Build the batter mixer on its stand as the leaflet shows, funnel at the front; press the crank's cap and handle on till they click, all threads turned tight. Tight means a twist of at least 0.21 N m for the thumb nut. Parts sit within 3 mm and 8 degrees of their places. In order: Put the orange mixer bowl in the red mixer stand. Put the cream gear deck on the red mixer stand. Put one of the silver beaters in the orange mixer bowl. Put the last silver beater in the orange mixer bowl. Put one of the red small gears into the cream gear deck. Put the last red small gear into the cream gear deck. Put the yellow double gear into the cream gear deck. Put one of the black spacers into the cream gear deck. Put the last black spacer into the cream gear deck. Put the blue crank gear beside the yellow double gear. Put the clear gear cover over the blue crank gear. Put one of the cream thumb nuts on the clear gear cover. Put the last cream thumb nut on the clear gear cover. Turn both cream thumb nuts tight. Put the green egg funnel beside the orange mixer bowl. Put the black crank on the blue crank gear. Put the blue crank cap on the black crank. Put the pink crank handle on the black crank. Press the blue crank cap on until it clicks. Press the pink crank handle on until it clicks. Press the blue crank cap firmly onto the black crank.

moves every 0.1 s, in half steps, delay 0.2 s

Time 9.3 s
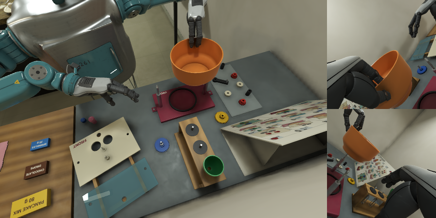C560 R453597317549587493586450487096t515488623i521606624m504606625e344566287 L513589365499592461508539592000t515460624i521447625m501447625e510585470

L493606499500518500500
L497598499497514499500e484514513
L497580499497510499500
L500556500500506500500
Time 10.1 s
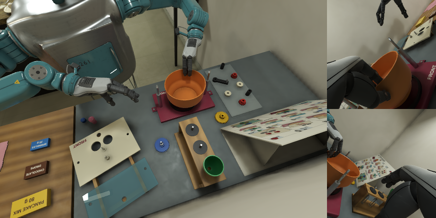C560 R453597317549587493586450487096t515488623i521606624m504606625e344566287 L510619365493592461522540589000t515460624i520447625m502447625e505591474

Lm501514492
hold
Lm499513493
Li499523487m496511494
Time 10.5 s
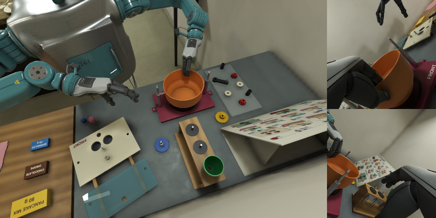C560 R453597317549587493586450487096t515488623i521606624m504606625e344566287 L510620365493592461522540589000t514460624i520448625m509447625e505591474

L500502500500502504500t507466481m496514492
L499504498501502506500t509466482m498516491
L499502498501500506500
L499506498502500504500m502517490
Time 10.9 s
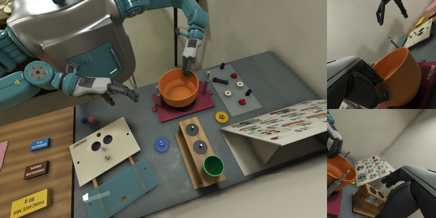C560 R453597317549587493586450487096t515488623i521606624m504606625e344566287 L510620365491592461522540589000t511459623i520449625m503445626e506591473

L500512500501500502500
L500518500
L500518500
L500514500t510465481
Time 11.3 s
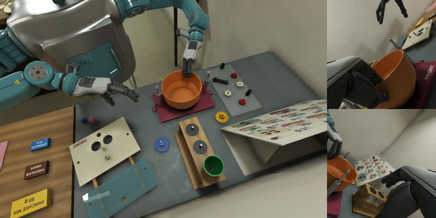C560 R453597317549587493586450487096t515488623i521606624m504606625e344566287 L510622365489592462521539590000t511460623i520448625m502446625e506591473

hold
hold
hold
R500482500 L498502501t505481493i500512495m502508496
R500464500 Lt499500500i500501500m500501500
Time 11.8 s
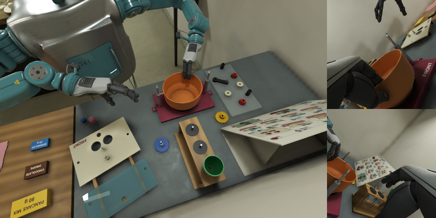C560 R453597317549587493586450487096t515488623i521606624m504606625e344566287 L510624364489592462521539590000t512460623i520448625m502446625e506591473

R500446500 Lt500501500i500499500m500499500
R500438500e496448509 L500498500t500501500i499499500m499498500
R501446502 Lt500501499i500499499m500498499
R499464503 L500496500t500502499i500498499m500498499
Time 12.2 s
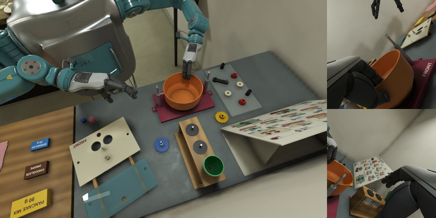C560 R453588317549587493586450487096t515488623i521606624m504606625e344558288 L510624365489592462521540589002t512462624i520446626m503445626e506591473

R500482500 Lt502508500i500491500m500492500
R499494498 L500494500t503513500i501487500m501489500
L500482500t503509501i501490500
L500466500
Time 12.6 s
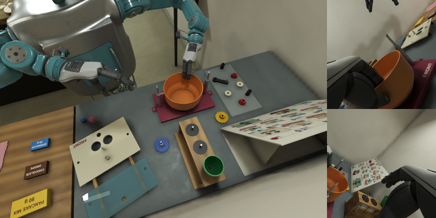C560 R453582317549587493586450487096t515488623i521606624m504606625e343554289 L510624365489592462521539589013t513468624i520440625m502439625e506591473

L500450500m501499500
L502440499t500499500
L500448500
L500466500
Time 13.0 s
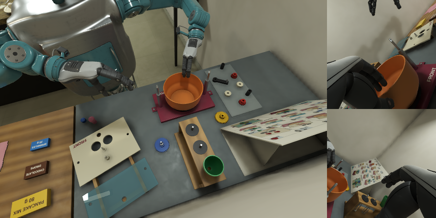C560 R453582317549587493586450487096t515488623i521606624m504606625e343554289 L510616365490592462521540589027t515474624i521432625m504433625e507590472

L500484500
hold
hold
hold
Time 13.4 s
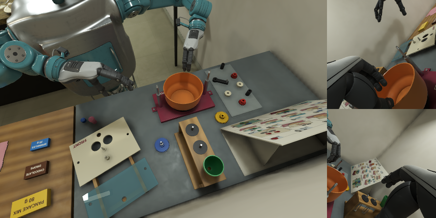C560 R453582317549587493586450487096t515488623i521606624m504606625e343554289 L510609365489592462521539589026t515474624i521432625m504433625e507590472

B500503500
L500500500 B501511500
B503522500
B504533500
B505543500
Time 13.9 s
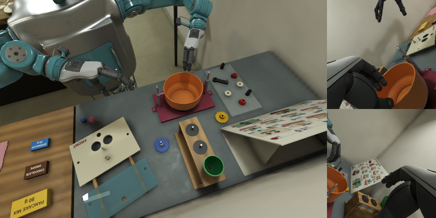C560 R456582319550586493586450487096t515488623i521606624m504606625e347554291 L514609366490592462521539590026t515474624i521432625m504433625e512590474

B506552500
B506558501
B507562501
B507564500
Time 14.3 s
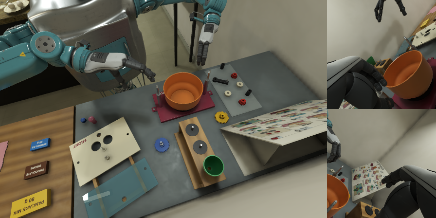C560 R474582327550587493586450487096t515488623i521606624m504606625e368554300 L531609374490592462521539590026t515474624i521432625m504433625e532590483

B507563500
B507561500
B507556500
B506550500
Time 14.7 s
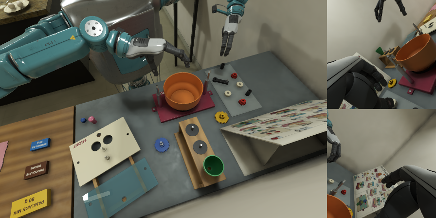C560 R500582339549587493586450487096t515488623i521606624m504606625e393554312 L557609387489592462521540589026t515474624i521432625m504433625e557590495

B504541501
B503531500
B502520500
B501509500
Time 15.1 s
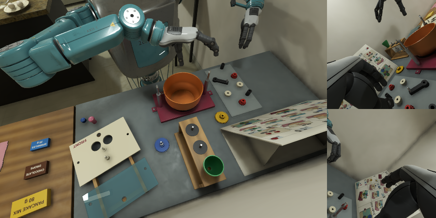C560 R519582348549587493586450487096t515488623i521606624m504606625e411554320 L576610396489592462521540589026t515474624i521432625m504433625e574590504

hold
hold
hold
hold
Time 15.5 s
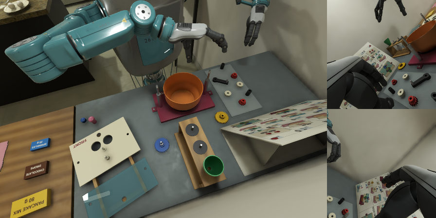C560 R522582349549587493586450487096t515488623i521606624m504606625e413554321 L579609397489592462521540589026t515474624i521432625m504433625e576590505

hold
hold
R485506488501504502500 L492494484498504501500t500501500m500499500
R467514477500508504500 L483486464496510500500
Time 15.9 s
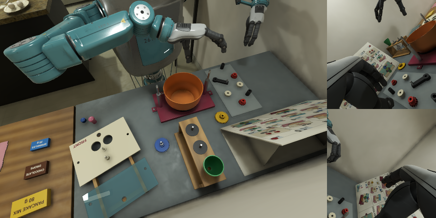C560 R522582349549587493586450487096t515488623i521606624m504606625e413554321 L579609397490592462521540590026t515474624i521432625m504433625e576590505

R444524459502514508500 L472478438494518501500
R429530447504518512500 L461470419494524501500
R420534438503522514500 L458468409492526502500
R417534438503522514500e420508520 L458466409490526503500
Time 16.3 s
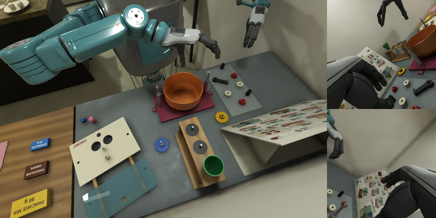C560 R513585343545589490586454480096t515488623i521606624m504606625e402557322 L575606388485591460529542586027t515474624i521432625m504432625e585578495

R418534439504522512500e420510524 L461468414490524503500
R420534438504522512500 L463472422492522502500
R417534438505522513500 L471480441494516501500
R417534438507522512500 L482486462495510503500
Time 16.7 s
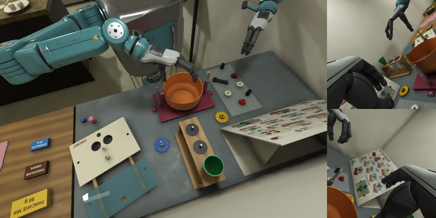C560 R496593330535593486586462465096t515488623i521606624m504606625e385560327 L566599369476588459543547577027t515474624i521432625m504432625e592559474

R417534438507522512500 L491492482
R419536437507522512500 L497498495498502501500
R419536437507522512500e449516536
R417534438507522512500
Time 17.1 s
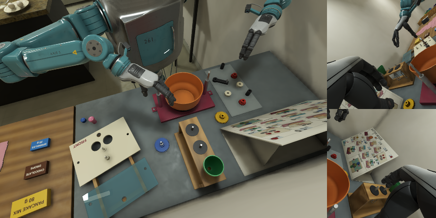C560 R478600316525596486582471450096t515488623i521606624m504606625e371566335 L562597362473587458548550572027t515474624i521432625m504432625e593558468

R417534438508522511500 L501500502
R417536438508522511500
R419536437507522510500
R419538437507524510500
